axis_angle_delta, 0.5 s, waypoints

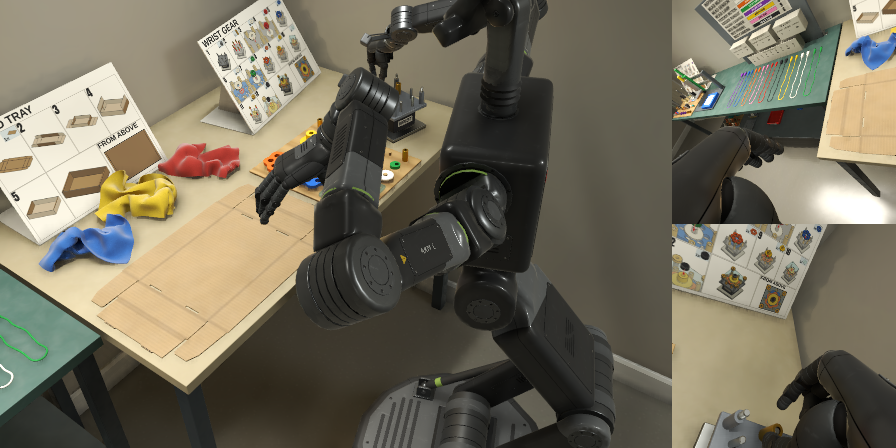R 356 -656 154, 1 -4 -100, 68 -73 4, 14, tips 16 27 125, 16 67 126, 7 44 67, -10 41 59, -22 40 54. L 276 239 387, 0 1 -100, -94 -34 0, 96, tips 15 12 123, 21 -106 124, 4 -106 125, -13 -107 122, -28 -104 102. Base. Camera -34 1056 1069, 23 -74 -64, -96 -27 -3

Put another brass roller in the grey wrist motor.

right position: 5.3 10.0 -4.3; rotation: 0.25 0.06 -0.97 6.8; gripper: 1.5; thumb: 0.0 -0.1 0.0; index: 0.0 0.1 0.0; middle: -0.1 0.1 0.5; ring: 0.0 -0.2 0.5; little: 0.1 -0.2 0.4
left position: 0.1 0.0 0.0; rotation: -0.34 -0.27 -0.90 0.2
base: 0.0 0.0 0.0
